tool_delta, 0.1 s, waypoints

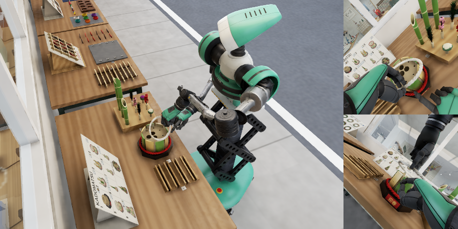R 28 1182 1153, -43 81 -40, -60 -59 -54, 0, tips 33 78 95, 29 110 121, 6 40 64, -10 37 59, -22 38 54. L -15 1069 1095, 4 100 3, 97 -4 22, 4, tips 14 -35 124, 24 -54 125, 5 -56 125, -10 -43 56, -22 -42 51. Base. Camera 1241, 0 67 74, 100 0 0

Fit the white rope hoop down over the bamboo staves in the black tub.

R497503503t500500500i500501499m500500500r500500500l501500500 L501499523506500498496t502490497i499506498m500503498r501501500l501501501 B500500500
